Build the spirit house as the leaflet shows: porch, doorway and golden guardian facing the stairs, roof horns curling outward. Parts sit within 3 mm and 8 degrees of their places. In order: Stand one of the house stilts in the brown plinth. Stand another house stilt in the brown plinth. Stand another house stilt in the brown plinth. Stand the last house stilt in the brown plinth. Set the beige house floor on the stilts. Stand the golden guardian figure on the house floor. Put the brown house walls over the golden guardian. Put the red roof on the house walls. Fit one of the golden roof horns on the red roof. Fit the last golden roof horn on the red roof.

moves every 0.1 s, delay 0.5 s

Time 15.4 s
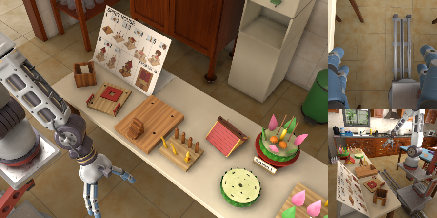C551 R455737360537587467438497422126t518426647i518574647m482574647r482426647e375614413

hold
B500495504
B500483513
B500468524
B499454534
B498446541
B496443543
B494447540
B494457534
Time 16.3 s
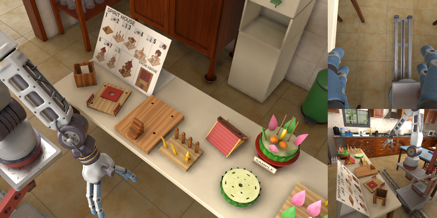C551 R459737361538587468439497420126t518426647i518574647m482574647r482426647e376614412

B496470524
B498486511
hold
hold
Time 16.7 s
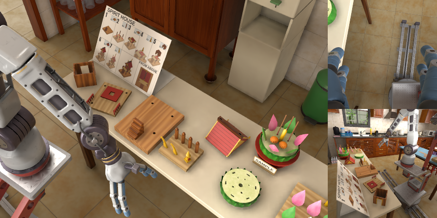C551 R478737363541587473451497413126t518426647i518574647m482574647r482426647e390614402

hold
hold
hold
R502501503501499500500t500503500i500498500m500498500r500502500
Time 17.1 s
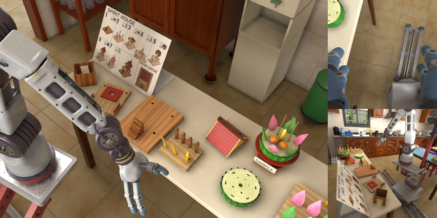C551 R484737364543587475455497411126t518426647i518574647m482574647r482426647e395614399

R505502507502499499500t500506500i500494500m500494500r500506500
R509504513503498499500t500509500i500491500m500491500r500509500
R514506520504496498500t500510500i500490500m500490500r500510500
R519508527505494497500t500509500i500490500m500490500r500510500
